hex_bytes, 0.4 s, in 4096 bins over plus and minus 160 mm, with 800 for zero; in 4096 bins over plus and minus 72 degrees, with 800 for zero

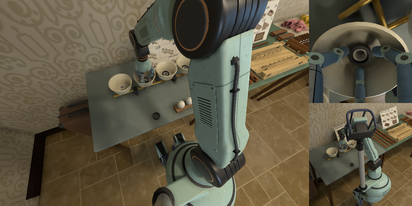R -63 510 454, 0 100 0, 80 0 -60, 48, tips 0 -32 147, 27 16 146, -29 15 147. Base. Head -22 62. Camera 625, 0 88 47, 100 0 0

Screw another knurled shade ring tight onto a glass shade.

8027FC7FF8067F6289A48800800800800800800800800800800800800800800
